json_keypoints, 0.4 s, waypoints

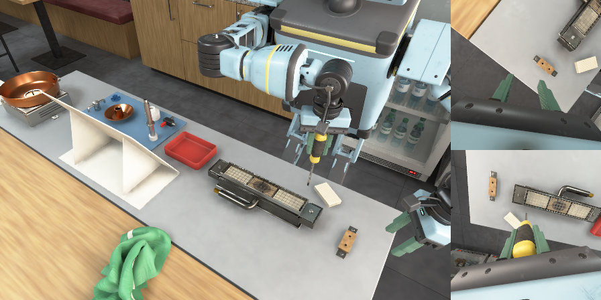R 364 97 237, -1 0 -100, 46 -89 0, 29. L 458 345 153, 16 -34 -93, -90 -44 1, 51. Base. Camera 1013 268 802, -60 -44 -67, -58 82 -1
{"right": {"points": [365.1, 97.5, 357.2, 352.7, 119.0, 237.3, 375.1, 75.4, 237.2]}, "left": {"points": [438.8, 385.2, 263.9, 426.5, 328.9, 152.9, 489.7, 360.1, 152.4]}, "base": [0.0, 0.0, 0.000]}

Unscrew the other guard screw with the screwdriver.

{"right": {"points": [365.0, 97.7, 357.4, 359.2, 106.5, 237.4, 368.5, 88.5, 237.3]}, "left": {"points": [438.7, 385.2, 263.7, 426.3, 328.9, 152.7, 489.6, 360.1, 152.2]}, "base": [1.0, -21.2, 0.000]}
